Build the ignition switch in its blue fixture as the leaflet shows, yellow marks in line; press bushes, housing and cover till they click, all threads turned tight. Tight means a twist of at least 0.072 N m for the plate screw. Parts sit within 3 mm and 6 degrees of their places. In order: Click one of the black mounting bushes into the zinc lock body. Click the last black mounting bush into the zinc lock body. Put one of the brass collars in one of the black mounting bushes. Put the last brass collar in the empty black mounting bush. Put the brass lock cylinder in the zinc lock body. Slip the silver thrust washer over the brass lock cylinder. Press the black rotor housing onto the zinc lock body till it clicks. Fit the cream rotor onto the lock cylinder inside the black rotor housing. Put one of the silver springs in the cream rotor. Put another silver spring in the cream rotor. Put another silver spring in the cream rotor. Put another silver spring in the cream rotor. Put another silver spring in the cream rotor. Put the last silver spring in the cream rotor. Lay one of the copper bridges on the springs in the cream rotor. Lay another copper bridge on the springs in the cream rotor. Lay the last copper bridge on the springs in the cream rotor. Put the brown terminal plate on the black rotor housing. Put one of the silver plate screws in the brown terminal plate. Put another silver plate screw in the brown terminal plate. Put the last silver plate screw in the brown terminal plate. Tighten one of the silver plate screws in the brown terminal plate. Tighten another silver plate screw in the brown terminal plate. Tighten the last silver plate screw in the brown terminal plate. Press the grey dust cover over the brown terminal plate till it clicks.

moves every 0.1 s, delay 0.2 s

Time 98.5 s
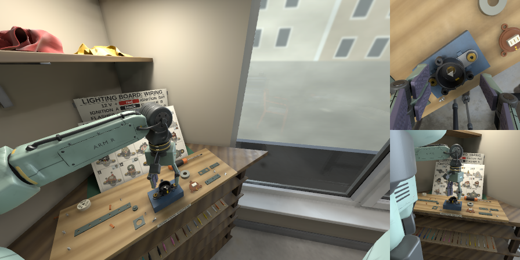C528 R473593330500600500600500500066e412547265

R489498498500500500484
R476496497
R460496495500499500500e490508474
R450498493e489511468
R441499491e488515465
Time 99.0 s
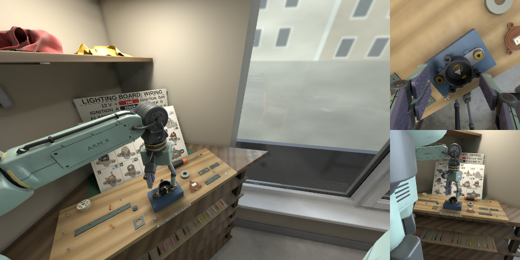C528 R468593330500600500600500500063e411548262

R439500492e490516468
R438500492e492515470
R439501491e498503470
R440505492e501497471
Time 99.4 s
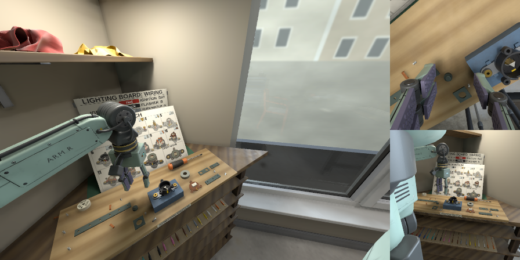C528 R446592327501600500600499500050e406554248

R438510492500499501500e500502475
R439519492e497512481
R442524492
R452524493
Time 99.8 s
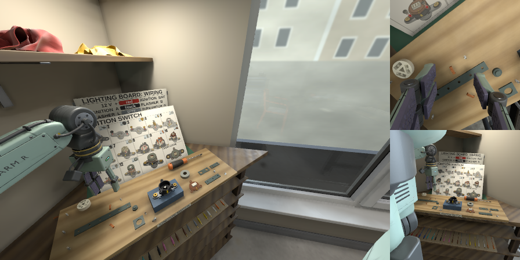C528 R421594323501600500600499501050e405555237

R466518496
R482510498
R493504499500499501500
hold
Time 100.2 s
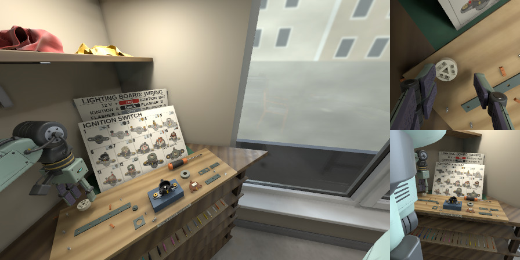C528 R402602320501600500600499501050e404563232

hold
hold
hold
R500505502
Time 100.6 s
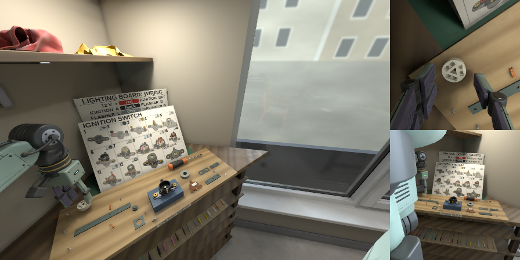C528 R400603320500600500600500502050e404563232

R499509502
R499511502
R499509501e500500500
R500507501
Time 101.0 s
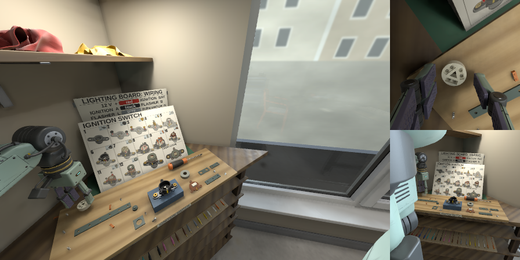C528 R400606320500600500600500502050e403564232

R500504500
R500502500
hold
R500500500500500500480
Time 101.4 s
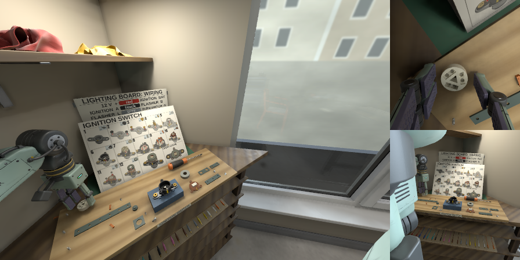C528 R400608321500600500600500502050e403565232

hold
hold
hold
hold
hold
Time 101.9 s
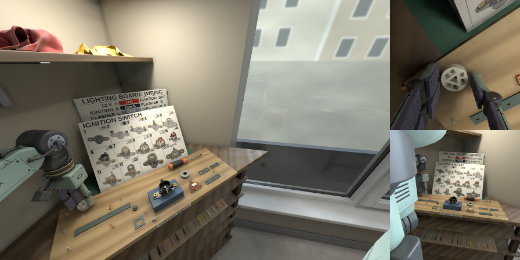C528 R400608321500600500600500502038e403565232

hold
R500500500500500500494
hold
hold
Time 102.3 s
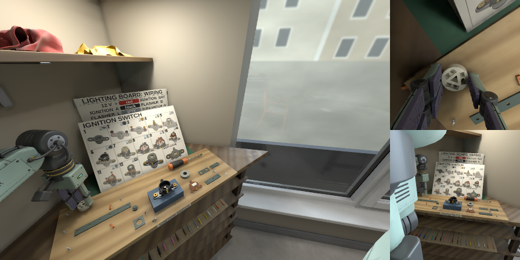C528 R400608321500600500600500502035e403565232

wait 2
R501489500
R504477501
R519466503500501500500
R537461505500502500500e506476510
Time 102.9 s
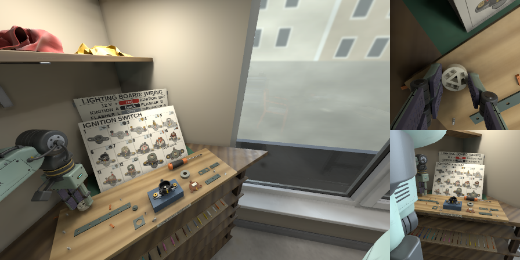C528 R400607321500600500600500502034e403564232

R553466507499502500500e507474513
R564473508499503500500e507476517
R569486509500503499500e505484520
R569495509500503499500e505487522
